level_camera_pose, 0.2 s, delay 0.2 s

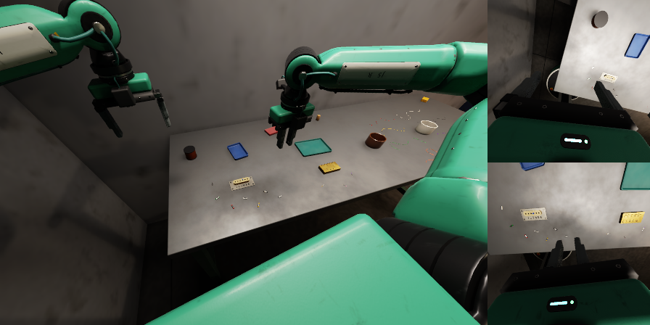R 128 325 395, 1 100 0, 92 -1 40, 24. L -268 249 370, 0 100 0, 92 0 40, 110. Camera 527, 0 72 69, 100 0 0
R532581349501600500592499540024 L433562342500600500592500540110

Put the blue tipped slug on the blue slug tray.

R511596349500600500592500540024
